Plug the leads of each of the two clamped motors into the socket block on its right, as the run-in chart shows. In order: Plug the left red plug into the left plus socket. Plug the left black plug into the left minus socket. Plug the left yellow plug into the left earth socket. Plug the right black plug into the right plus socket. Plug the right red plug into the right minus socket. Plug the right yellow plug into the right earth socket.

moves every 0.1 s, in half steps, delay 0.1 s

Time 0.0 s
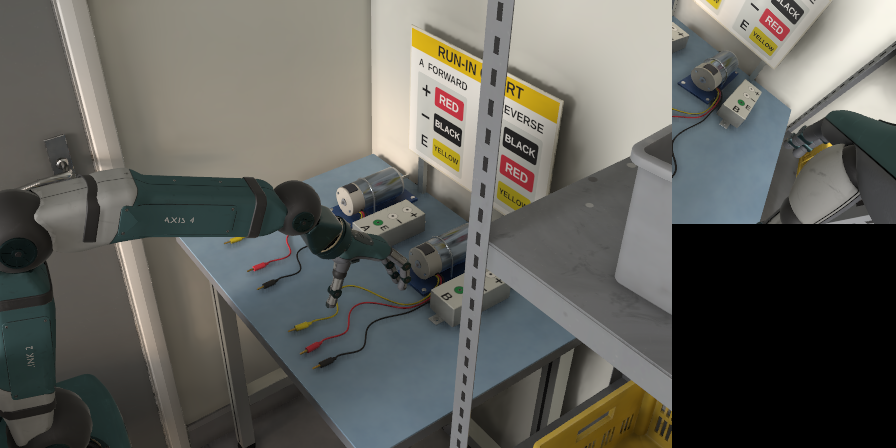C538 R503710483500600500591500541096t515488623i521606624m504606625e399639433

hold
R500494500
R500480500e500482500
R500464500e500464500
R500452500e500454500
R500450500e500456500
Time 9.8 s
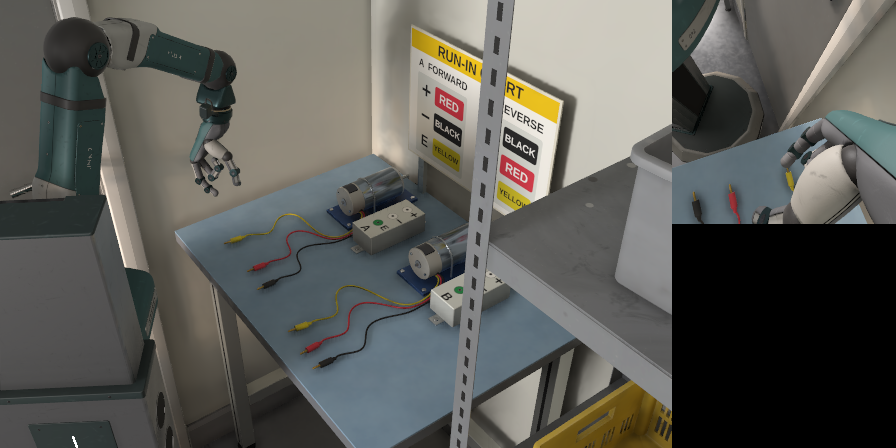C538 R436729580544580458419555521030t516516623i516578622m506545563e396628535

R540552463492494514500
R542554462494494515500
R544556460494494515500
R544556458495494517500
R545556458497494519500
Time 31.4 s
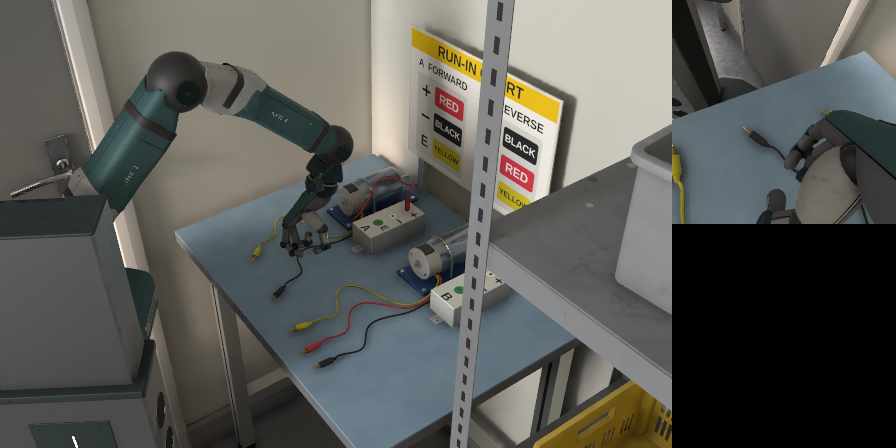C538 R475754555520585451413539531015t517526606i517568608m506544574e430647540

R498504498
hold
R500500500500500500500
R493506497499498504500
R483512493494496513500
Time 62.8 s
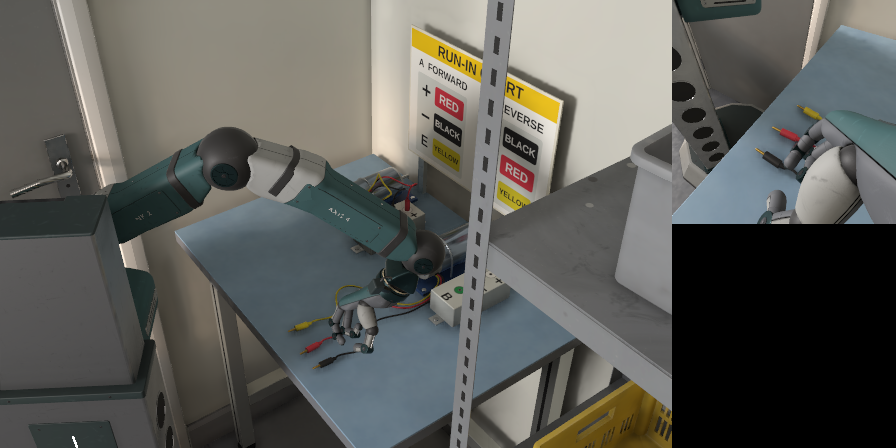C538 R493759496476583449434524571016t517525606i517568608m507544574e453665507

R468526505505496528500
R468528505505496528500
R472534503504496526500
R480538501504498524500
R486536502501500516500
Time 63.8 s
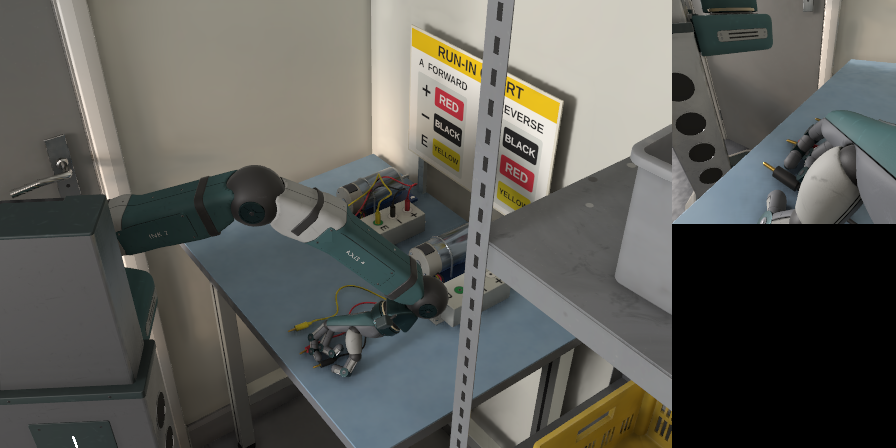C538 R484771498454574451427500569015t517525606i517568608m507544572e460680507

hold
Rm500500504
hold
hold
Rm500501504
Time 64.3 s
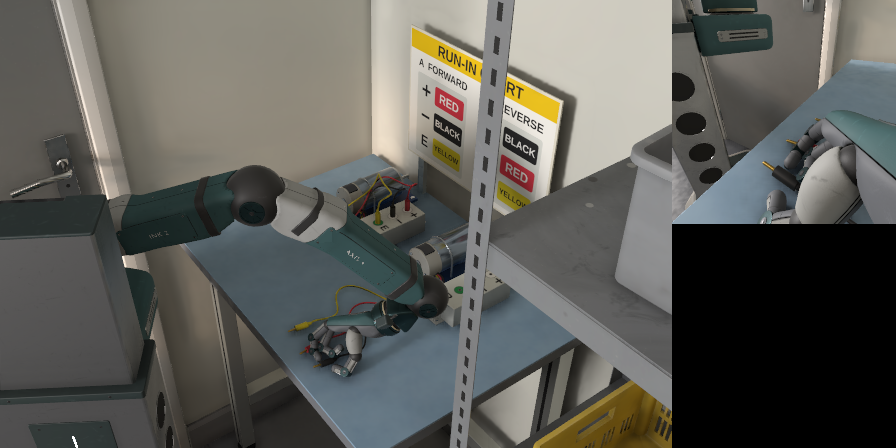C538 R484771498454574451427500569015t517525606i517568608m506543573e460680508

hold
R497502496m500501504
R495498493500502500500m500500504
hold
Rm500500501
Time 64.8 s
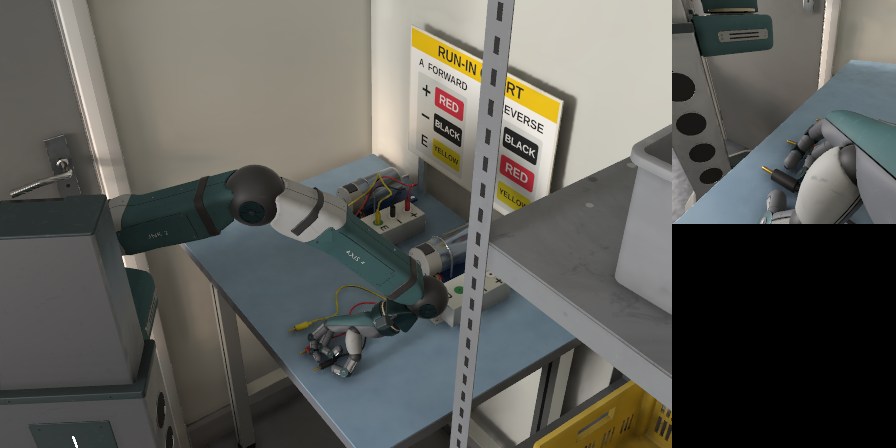C538 R483771497454574452428500569015t517525606i517568608m506544577e459680507

R500502500m500500499
R500504500m500500498
R500504500
R500504500m500500498
Rm500500499
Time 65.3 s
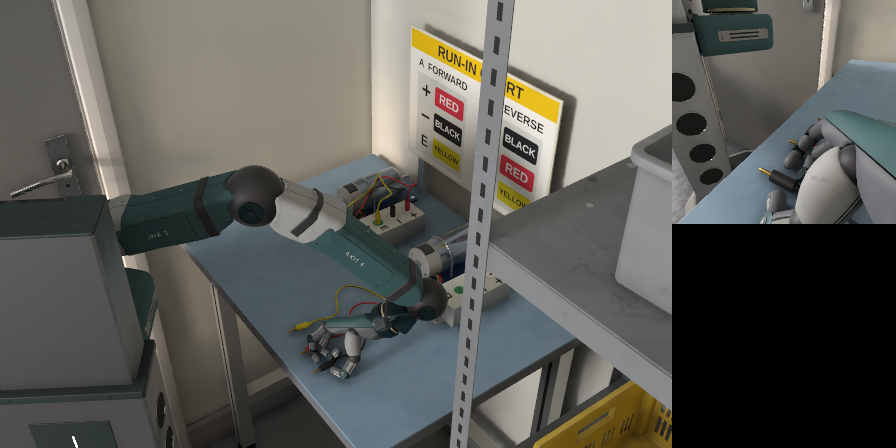C538 R483771497454574452428500569015t517525606i517568607m506543575e460680507

Rt500501501
Rt500502501i500498501
Rt500505500i500495500
hold
Rt500504500
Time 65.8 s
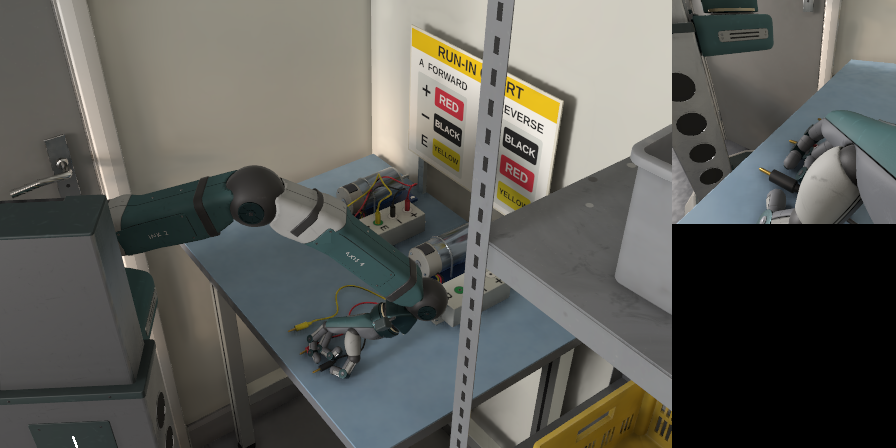C538 R483771497454574452428500569014t517527607i517568608m506544574e460680507

Ri500495500
hold
Rt500497500i501495500
Ri501495500
hold
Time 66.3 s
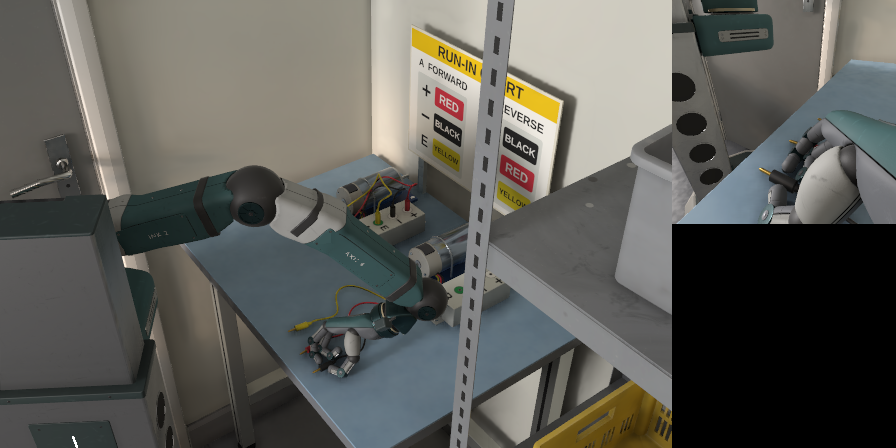C538 R483771497454574452428500569008t518529606i518562608m506543574e460680507

Ri500495500
Ri500495500
hold
Ri500495500
Ri500495500
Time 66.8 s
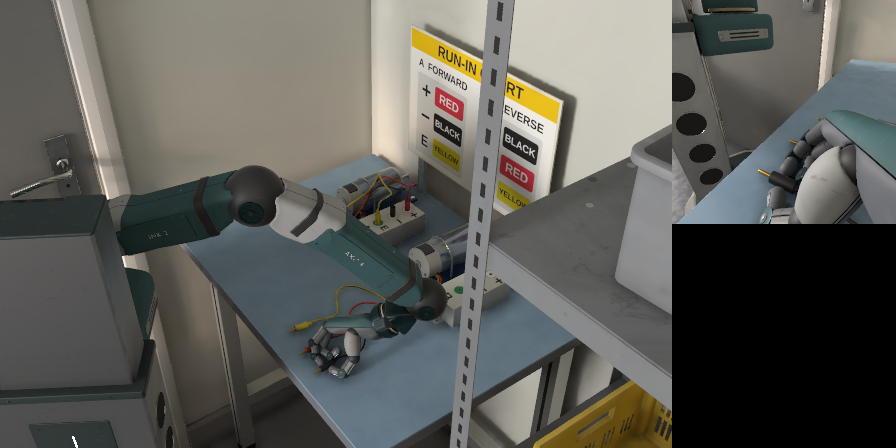C538 R483771497454574452428500569007t518528606i519557608m506543574e460680507

hold
Rt499502500i500499499
Rt500511497i502492495m500500498
Rt501518492i503485489m500500497
Rt502521489i504483487m500500497
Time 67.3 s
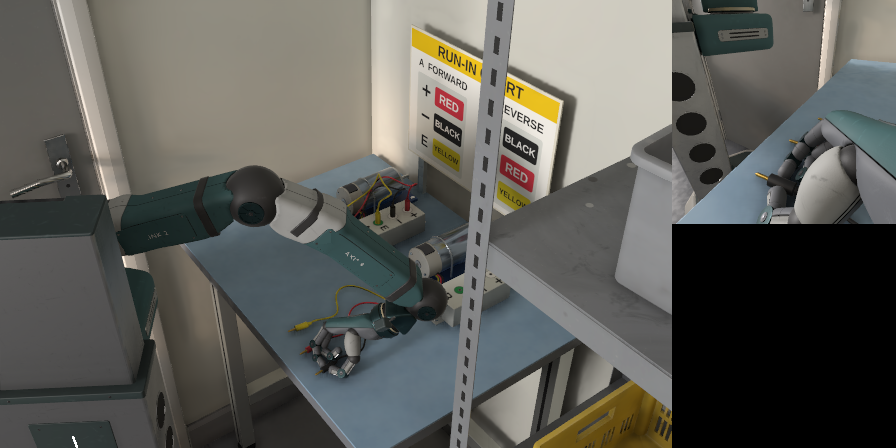C538 R483771497454574452428500569002t518531606i520553607m506544573e460680507

Rt502521488i504480486m500500497
Rt502521488i504479485m500500497
R498498500t502521487m500500497
R498490500i505478483m500500497
R500482500500500498500m500500497
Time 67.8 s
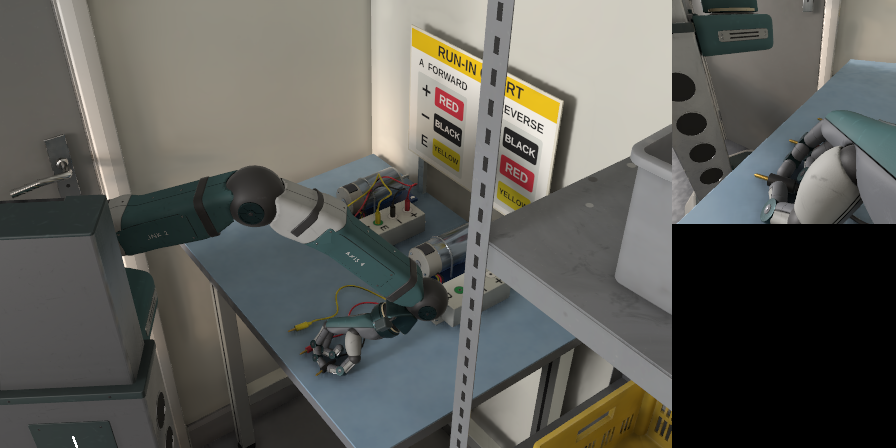C538 R483771497454574452428500569000t518534607i519554610m506544569e459679507

R504478501497502494500t501516490i504481486m500500497
R506476501497502492500t501512492i504484489m500500497
R506472499496504490500t501509494i503487491m500500497
R504480499497502492500m500500497
Rm500501498
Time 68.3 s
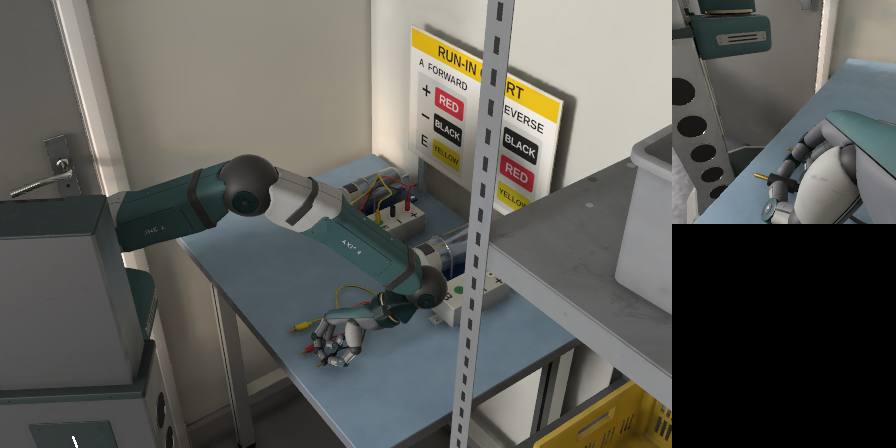C538 R484765497457576451430506571000t518534607i519554610m507544564e457673507

R500498500
hold
hold
hold
hold
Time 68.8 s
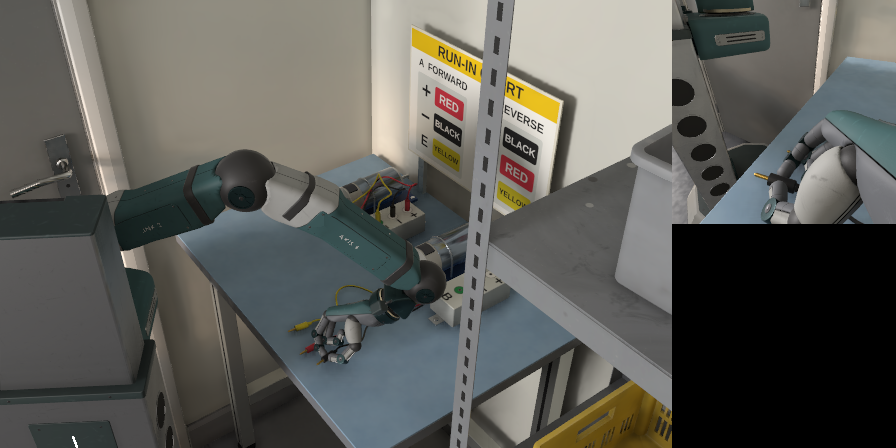C538 R484764497458576451430507571001t518534607i519554610m507545563e457673507

R502500500
hold
hold
hold
R516484509494502487500
R532468519489504471500
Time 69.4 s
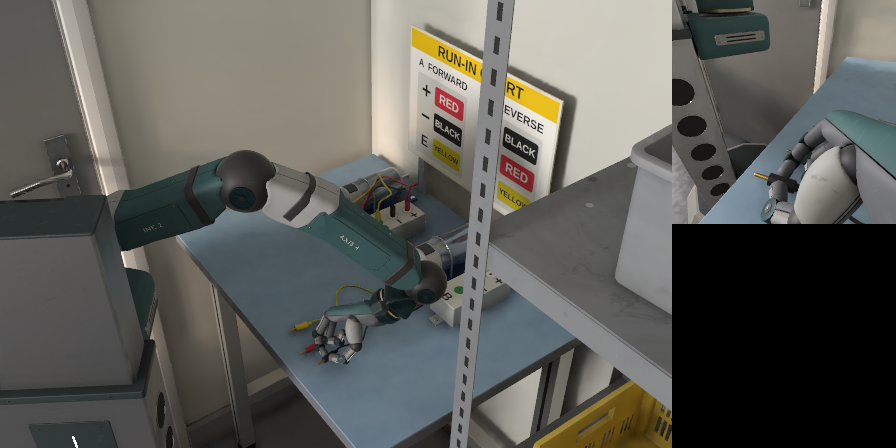C538 R485764497458576450430508571001t518534607i519554610m507545563e457673507

R539456526488506464500t500510494i503486491
R543454525487508462500t500509495i503487492
R547454526489510459500
R550454530491510457500
R554454533492512455500
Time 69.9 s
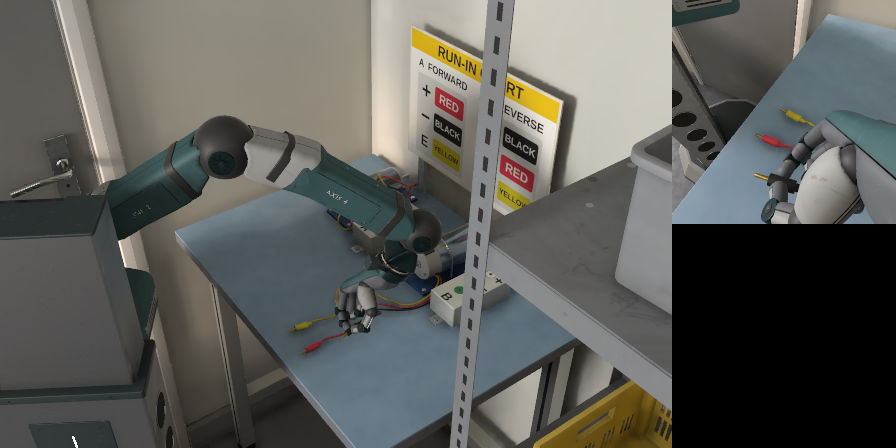C538 R499752505485581443445541573001t518534607i519554610m507545563e447657512

R561458534494514452500
R565464536495516450500t501511493i503485490
R568468541499516447500t501514491i504483488
R570474543503518447500t501516490i504482486
R575480544505518448500t502518489i505480485
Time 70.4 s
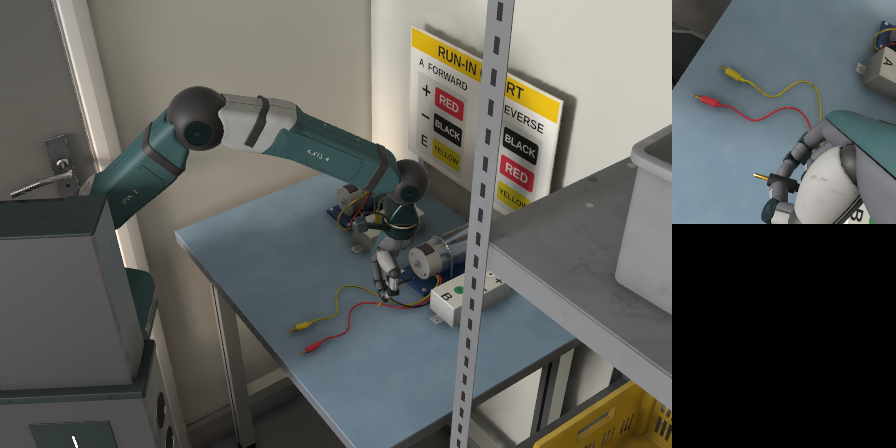C538 R518742515513580441481560578001t518534607i519554610m507545563e439648516

R577484546509518448500t502520487i505478483
R577486548511518447500t503521486i506477482
R575484548515518447500
R573488548517516448500
R573494548520516450500
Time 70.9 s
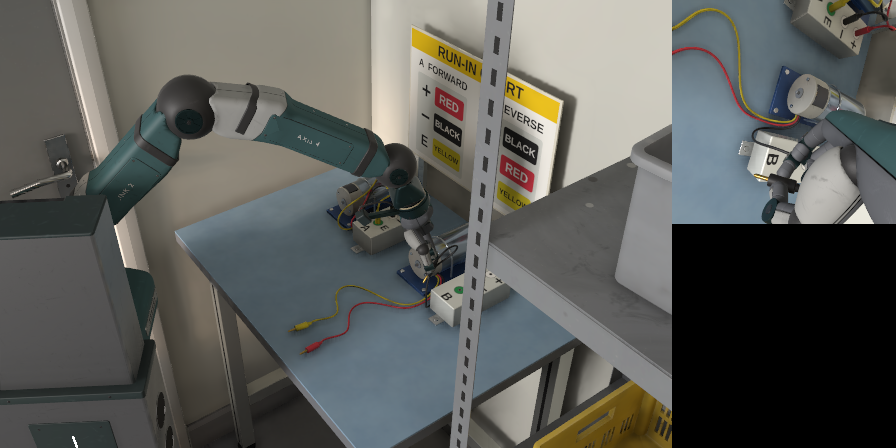C538 R539738527539574446522550584001t518534607i519554610m507545563e436646519

R573502548522514452500
R569510547522514454500t503522485i506476480
R567516545523512455500
R562524542523510459500
R557528539522508464500
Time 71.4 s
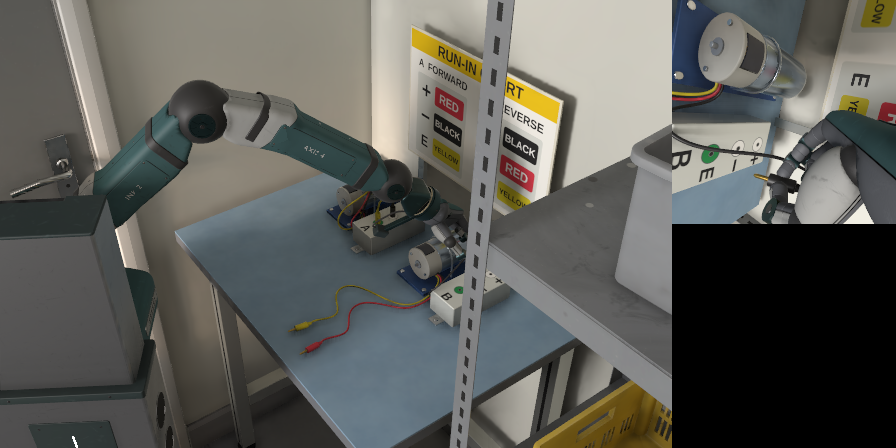C538 R558740539561565454547518587001t518534607i519554610m507545563e442652523

R550530534519506468500
R542530529516504473500
R526522520511502482500
R508510509t502521486i505477482
Rt502519488i505479484
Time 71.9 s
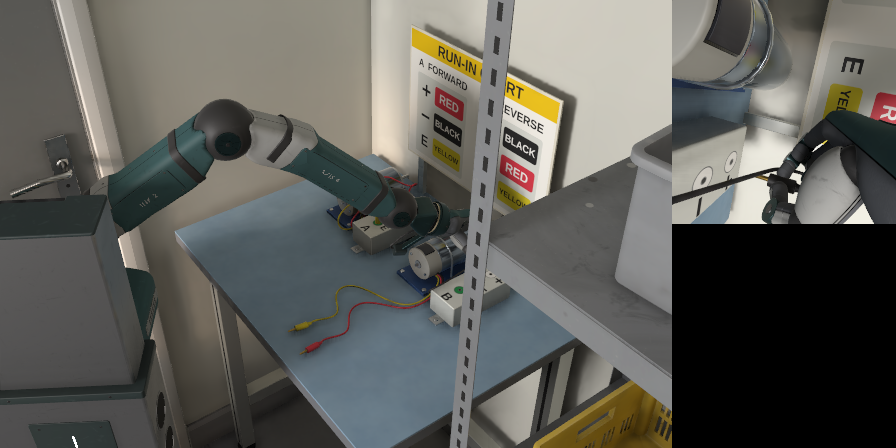C538 R568745545571558459551498586001t518534607i519554610m507545563e448660525

Rt502515491i504482487m500501499
Rt501511493i503486490
hold
R500508502
R503520504504502499500
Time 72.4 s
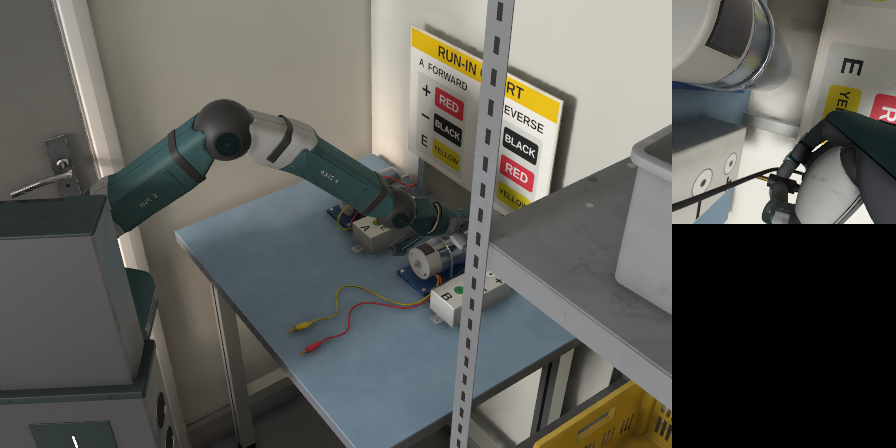C538 R567745545571558459551497586001t518534607i519554610m506546562e448660525

R505526503506502499500
R503526504504502499500
R500522502
R500518502
R500514500
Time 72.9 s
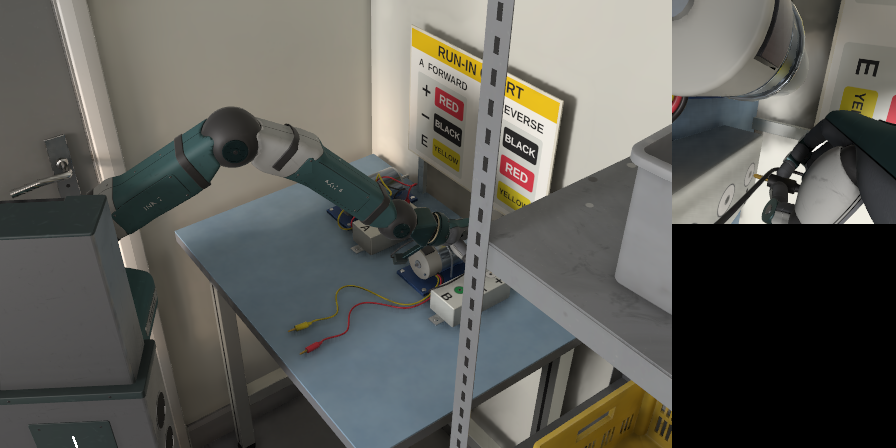C538 R568752546571559460552495585001t518534607i519554610m506546562e450664526

R500512500
R500510500
Rt502514492i504484489m500499501
R500504500t502516491i504482487
R500504500t503518489i505480485
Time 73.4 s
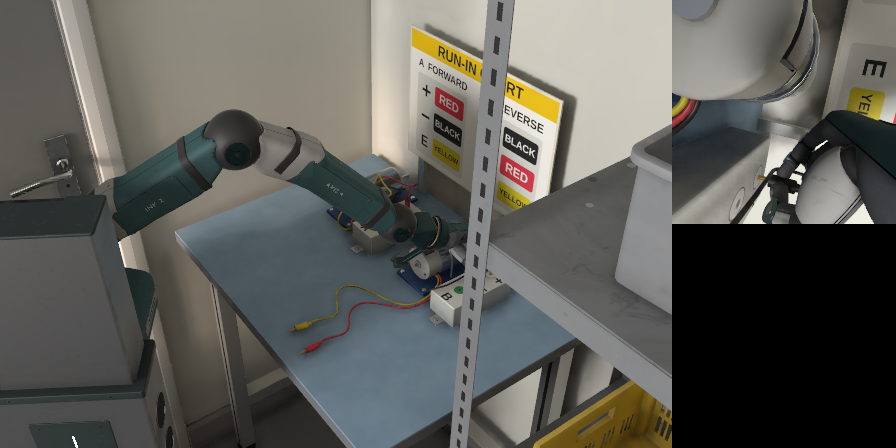C538 R568753546571559460552495585001t517533607i519554610m507545562e451665526

Rt503520487i505479483
R500500500t503523485i506476480
R500490500
R500484500t503521486i506478482
R500482500502500498500t502518489i504481485m500501499
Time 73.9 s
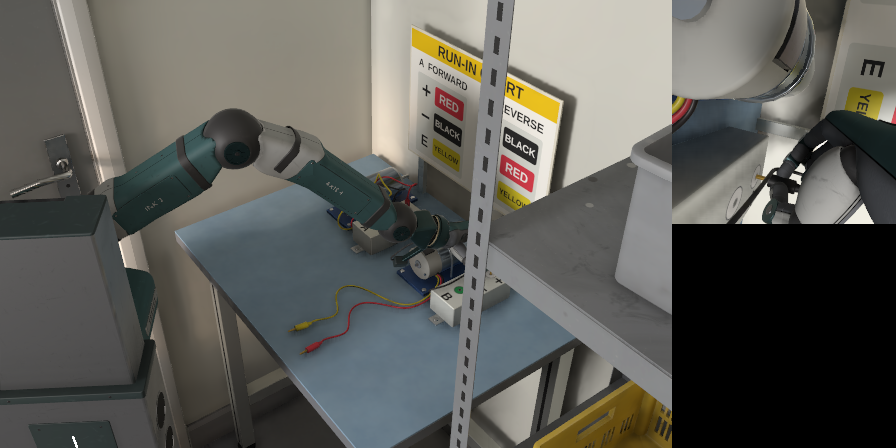C538 R568752546571559460552495585001t517534607i519554610m507545563e450664526

R500486500t502513492i504484489m500501498
R500492500501500496500t501511493i503486490m500501499
hold
R498498500m500499501
hold
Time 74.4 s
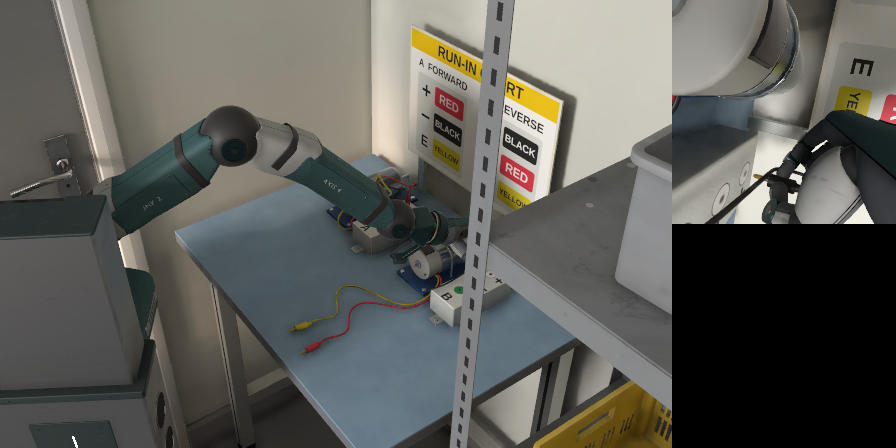C538 R568750546572557461552493585001t518533607i519554610m507546562e450663526

hold
hold
R500506498
R500510498500500502500
R500514498
R500512500
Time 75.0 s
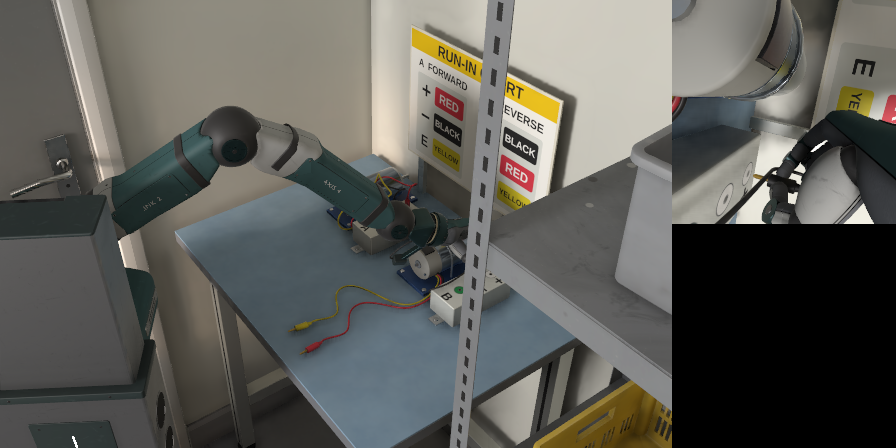C538 R568751546571558461552493585001t518533607i519554610m507545562e450664526

R500512500
R500512500
hold
R500506500t501514492i503484488
Rt502516491i504482487
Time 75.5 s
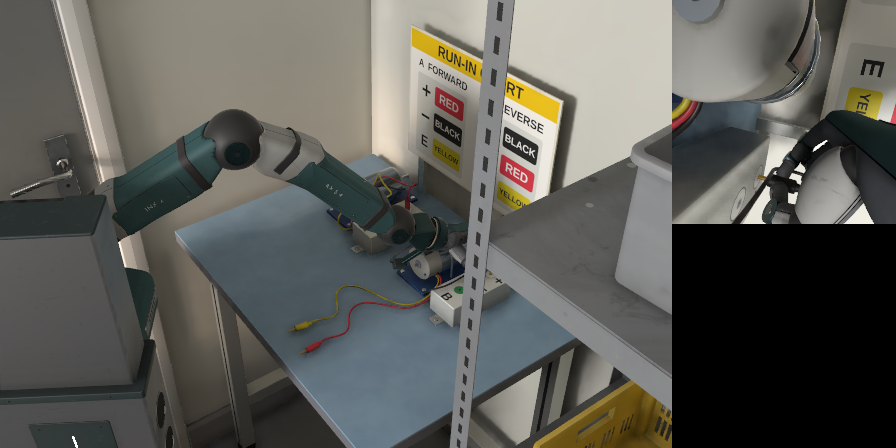C538 R568753546571558461552493585001t517534607i519554610m507545562e451665526

Rt502518489i504480485
Rt503520487i505479483
Rt503522486i505477482
Rt504523485i506477481
hold
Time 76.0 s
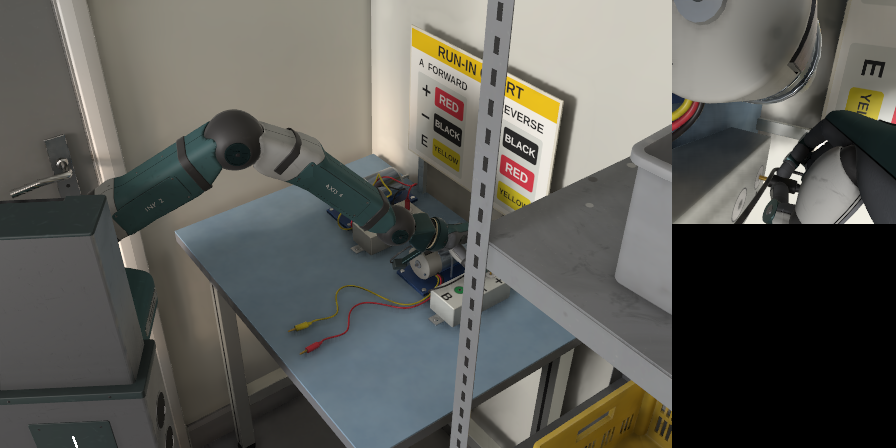C538 R568753546571558461552493585000t517534607i519553610m507545562e451665526

hold
R500506498
R500512498
R502518498
R502520498
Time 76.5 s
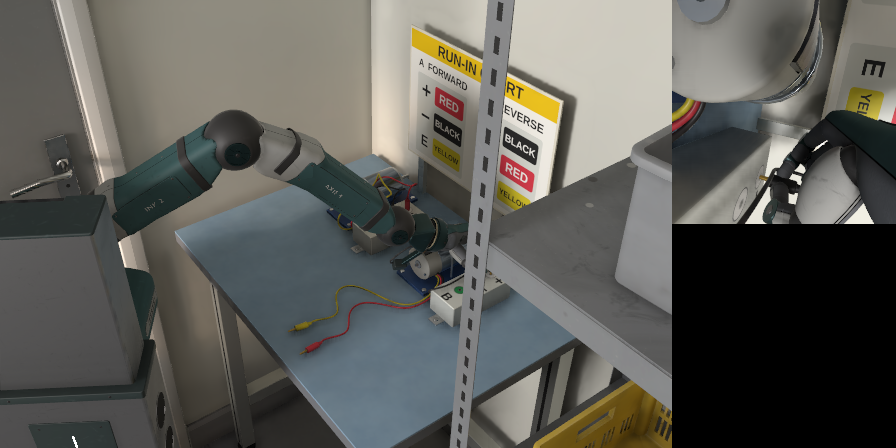C538 R568754546571558461552493585000t517534607i519553610m507545562e452666526

R500520498
R500522498500500502500
R500524498
R500526498
R500520498
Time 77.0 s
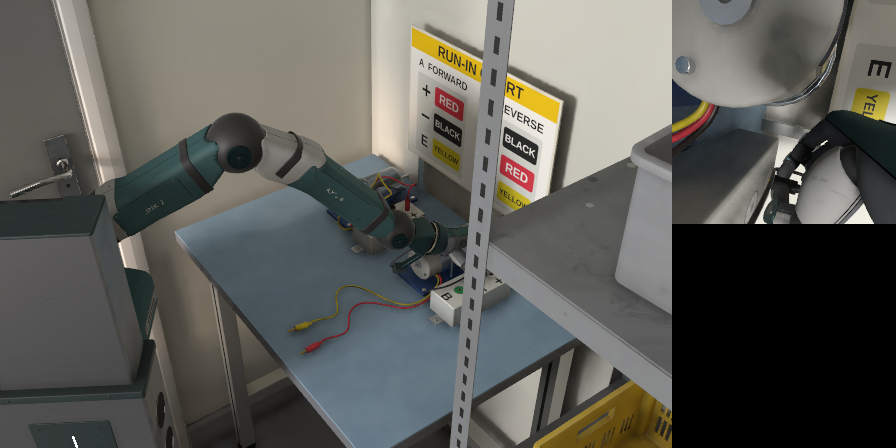C538 R568756546571558461553493585000t516534607i519554610m507545562e452667526

R500520498
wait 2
R500512498
R500506498
R500500498
R500498498500500500500
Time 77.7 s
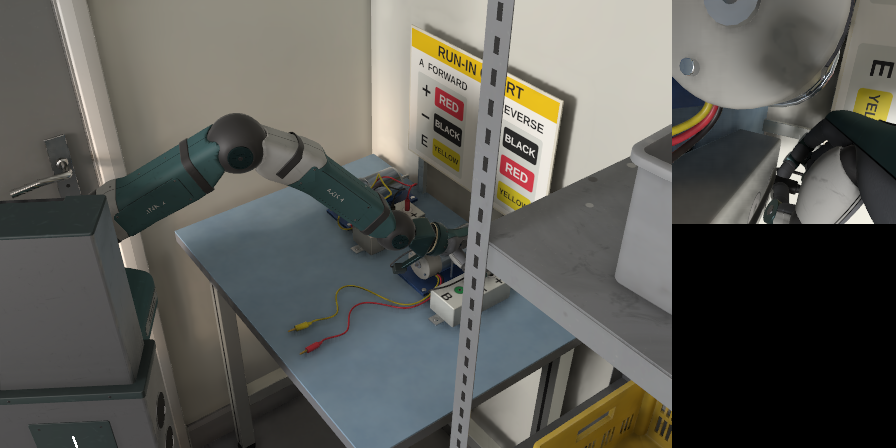C538 R568756546571558461553493585000t516534607i519554610m507545562e452667526

R500496498
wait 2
R500498498
Rt503523486m500500501
Rt502516489i504485487m500500503
Rt501504497i501501495m500499506
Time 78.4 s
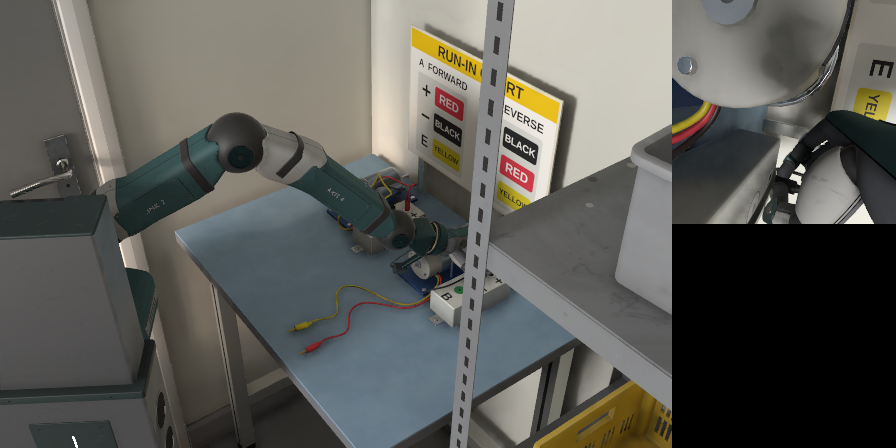C538 R568756546571558461553493585001t517534608i519554610m507545563e452667526

Rt500494500i499513498m500500507
Rt500492500i499514498m500499505
Rt500490502i498514500m500500506
Rt500495500m500499505
Ri499506500
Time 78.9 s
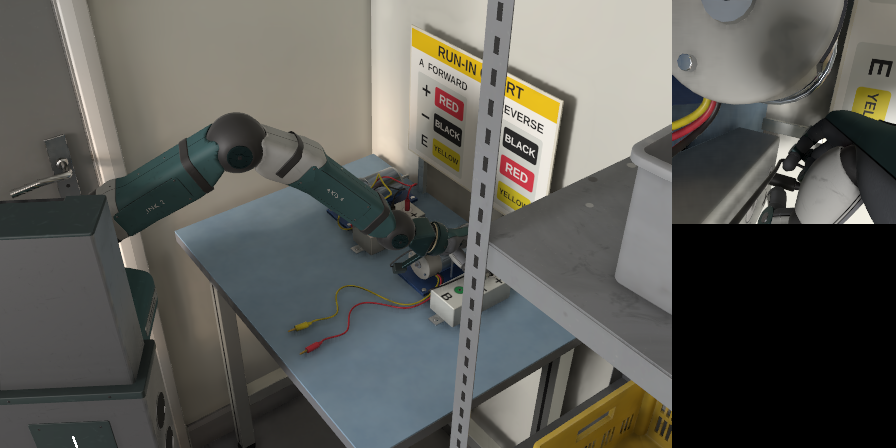C538 R568756545571558460553493585015t517526607i518568607m507544572e452666526

R498498500t500500499
R493490505i499502501
R483482509500498500500
R470474505497498505500
R461468499493496509500t500501500i500498501
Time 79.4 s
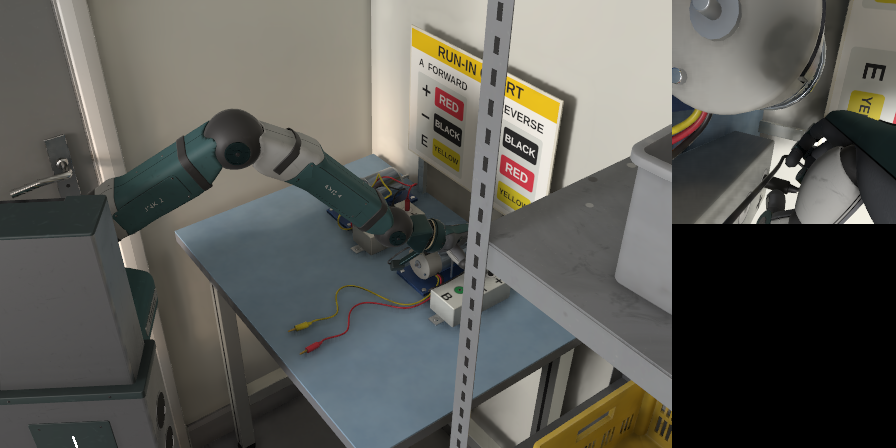C538 R565753547571558461552493585017t517525607i517572608m507543574e449662526

R454460492491496516500i500497500
R446458483488496522500
R443464473480494528500i500498500
R439472466475490533500i500499500
R441480463472486537500
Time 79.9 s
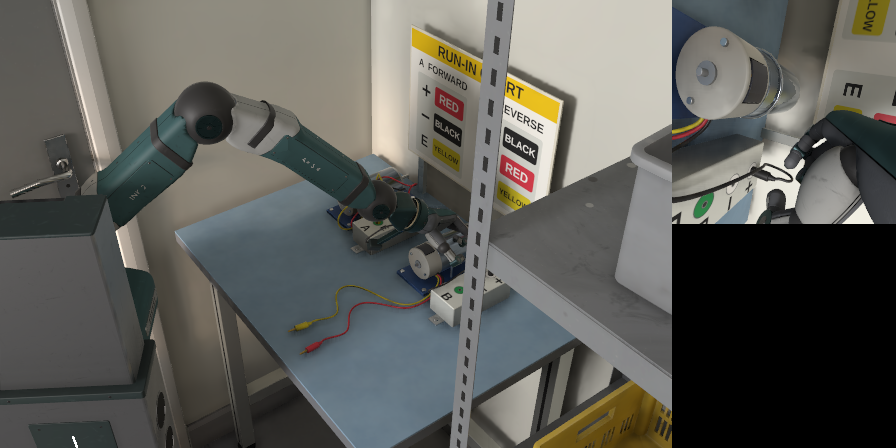C538 R553745544564564457548510587015t517526607i517569608m507543574e440650524

R443484461472484539500
R443486461475484541500
R443488461475484541500
R440490460477482543500
R440494458479480544500
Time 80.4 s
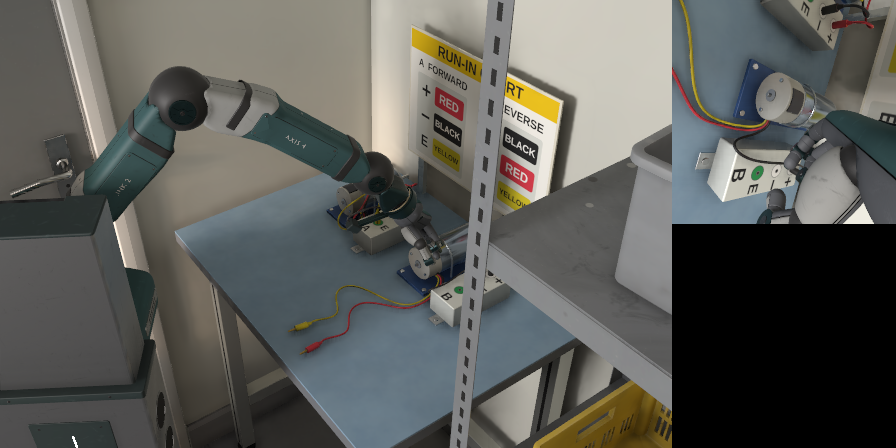C538 R535740533546572448523547585014t517526607i517568608m507543574e432642520

R440500456481478546500
R438506456483478545500
R438512456486478547500
R435520454488478547500
R435528454492478548500
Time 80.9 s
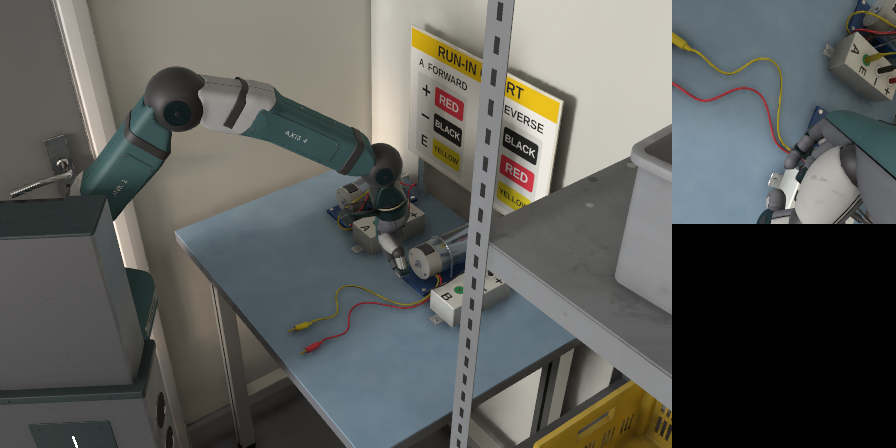C538 R517742522527578444483561577014t517526607i517568608m507543574e434643518

R433532455494478550500
R434534457498478549500
R436536458500480549500
R445540465504482546500
R457542473505486540500
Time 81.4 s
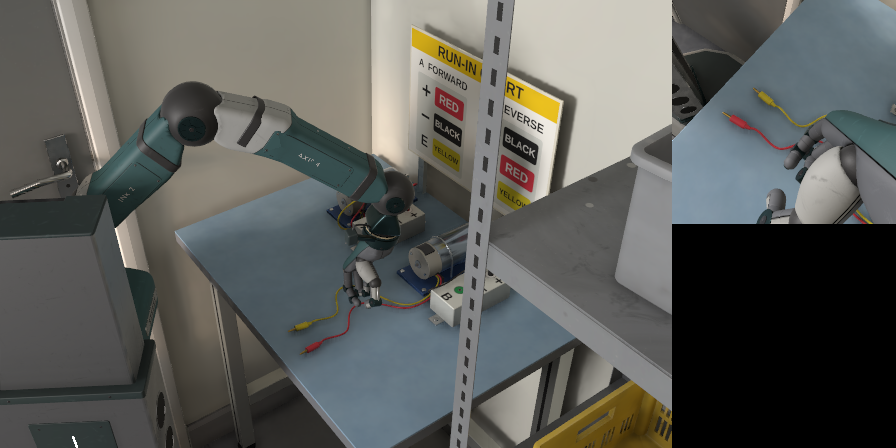C538 R499750510504584445445547569014t517526607i517568608m507543574e441650515

R475528486504492524500
hold
hold
hold
R488510500500498510500
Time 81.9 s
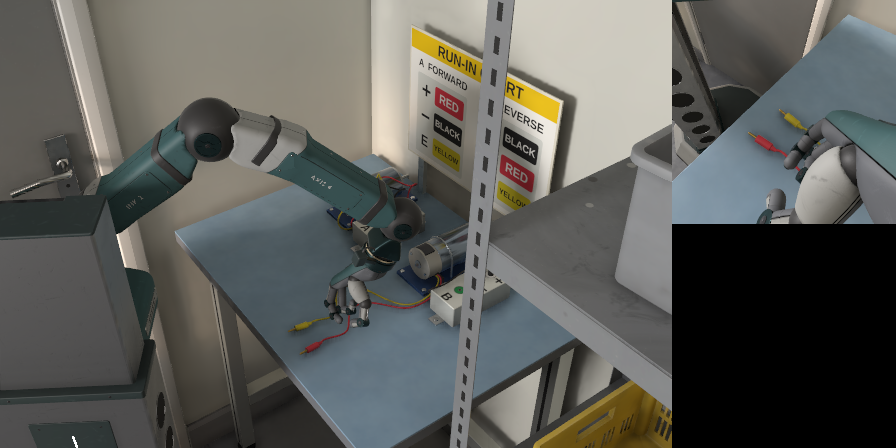C538 R495755508495585447435537566014t517526607i517568608m507543574e444653514

R474518500501496520500
R468522501500496524500
R466520504500496526500
R464522502500494526500
R466524502502494526500
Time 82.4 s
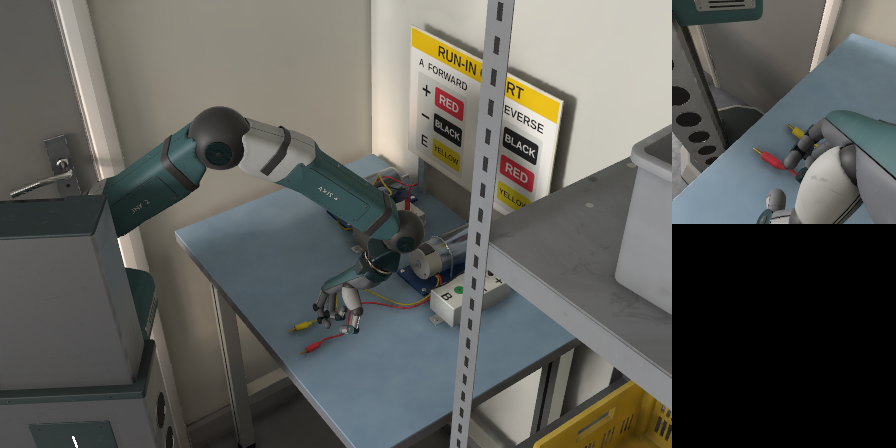C538 R487759508481583447427524564014t517526607i517568608m507543574e449660515

R466524502501496528500
R464526502501496530500
R468534501501496528500
R476540500500498522500
R487538498500500514500
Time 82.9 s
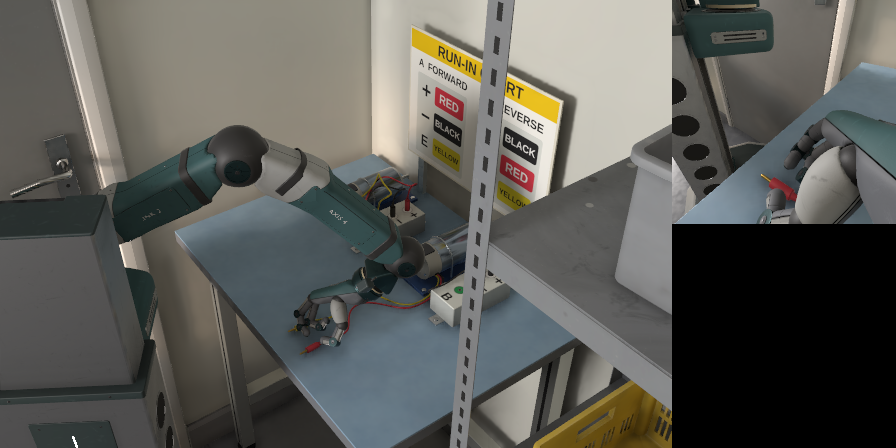C538 R477767509463576447421504561014t517526607i517568608m507543574e455671516

R494528499
R498516500500500502500
hold
hold
R500504500t499504500i500495500
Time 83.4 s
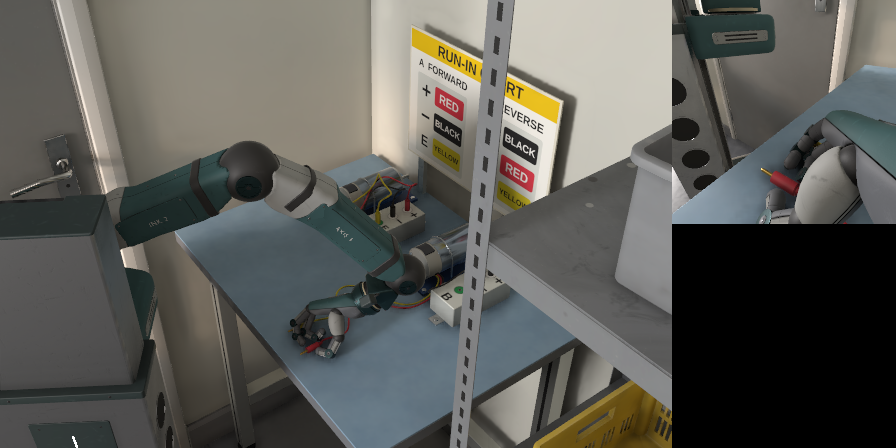C538 R476771508459574447420500560014t518526606i517568607m507543574e457674516

hold
Rt500504500
Rt500503500i501495500
hold
Rt499503500i500495501
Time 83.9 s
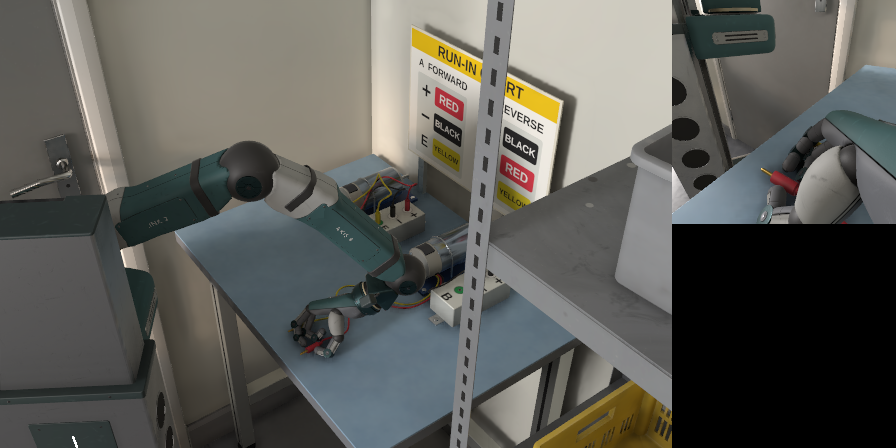C538 R476771508459574447420500560009t518529607i518563607m507543574e457674516

Rt499498500i500495501
Ri500495500
Ri500495500
Ri501495500
Ri501495500
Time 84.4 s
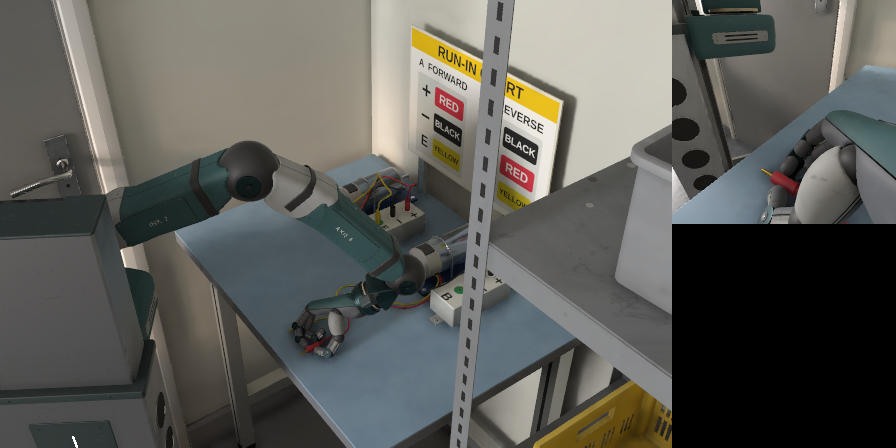C538 R476771508459574447420500560007t518529606i518558608m507543574e457674516

Ri501495500
Ri500495499
Rt499503499i500497498
Rt501512495i502490493m500500497
Rt502520491i504484488
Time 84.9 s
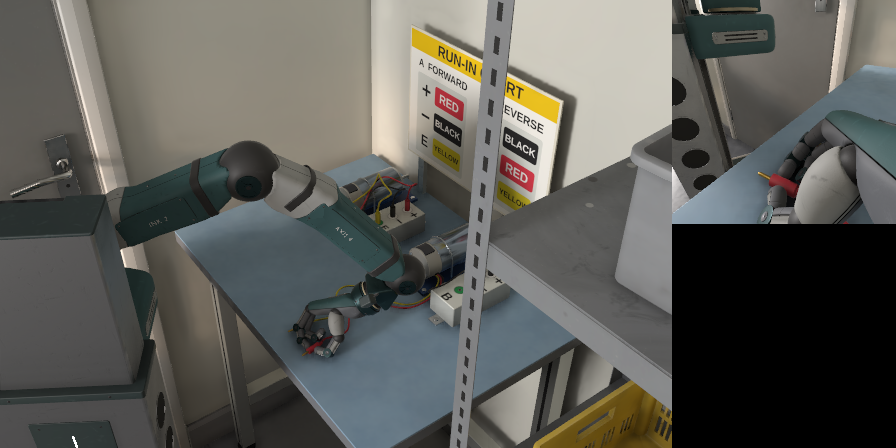C538 R476771508459574447420500561002t518531606i519553607m507543574e457674516

Rt502520490i504483487m500500497
Rt502520489i505480486m500500497
R498502500m500500497
R498496500m500500497
R498488500500500498500t502519488m500500497
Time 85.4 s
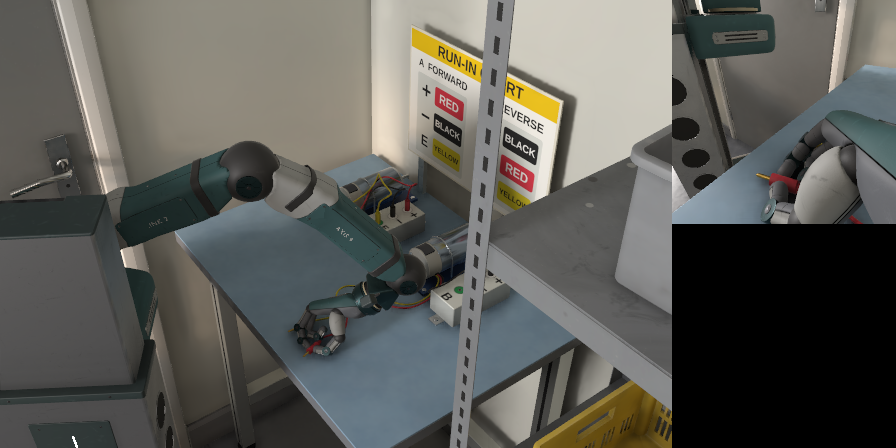C538 R476771508459574447420500561000t518534606i519554609m507544569e457674516

R500480502499500496500t502517489i505480484m500500497
R504476501497502494500t501513492i504483487m500500497
R506474501496504490500t501509494i503486490m500500497
R506474499496504490500t501507496i503488492m500500497
R502482500499502494500
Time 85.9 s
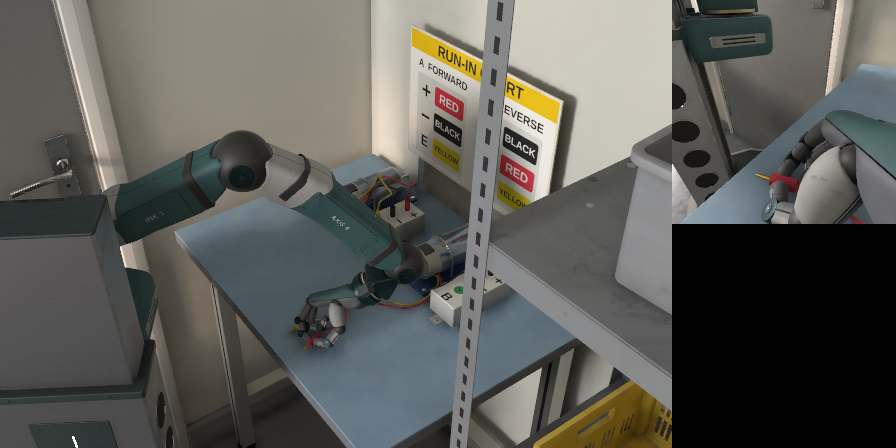C538 R477765508463575446422506562000t518534607i519555609m507544564e454668516

R502494500m500501498
hold
hold
R515484506496504487500
R530470511493506473500
R535460516492508467500
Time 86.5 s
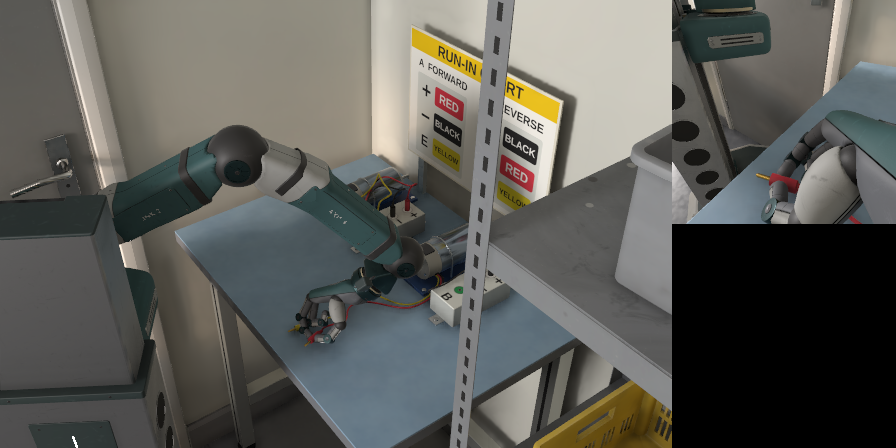C538 R479763509466576445423510563001t518534607i519554609m507545562e453665516

R537460516492510465500
R543458517492512463500
R545456517493512461500
R548458518495514458500
R552460519496516456500
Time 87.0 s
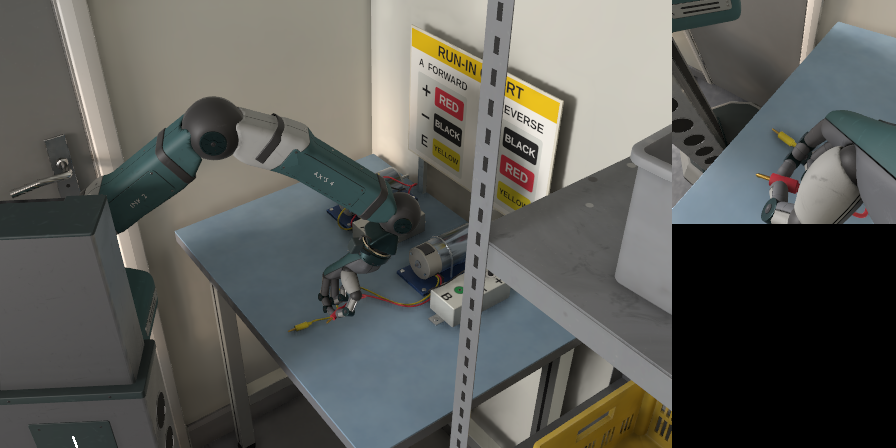C538 R492752514489581442440541569001t518534607i519554609m507545562e442651517

R559464522498518456500t500508495i503487491
R561468524500518455500t500510494i503485489
R563472524502518453500t501512492i504483487
R565476523506520450500t501514491i504482486
R567480525508520452500t501516490i504480484
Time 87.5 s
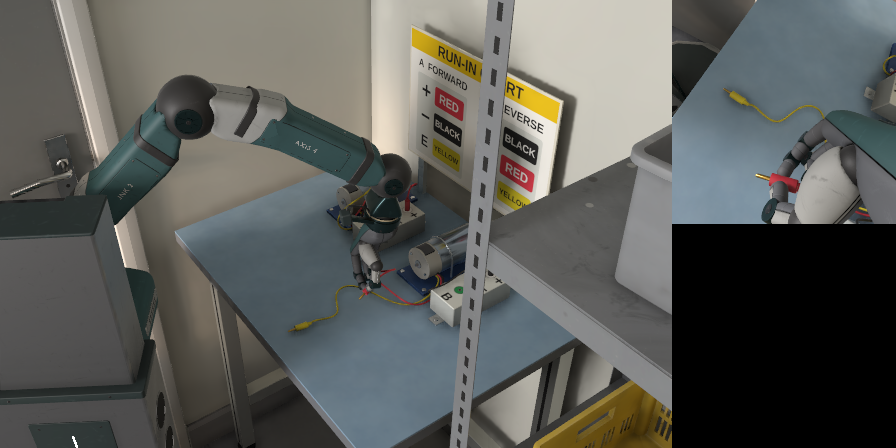C538 R509743520512580442474559576001t518534607i519555609m507545562e434644518

R570484527510520452500t502518488i505478482
R570486529512520453500
R568488529514520453500
R568490529516520453500
R568492529519518454500
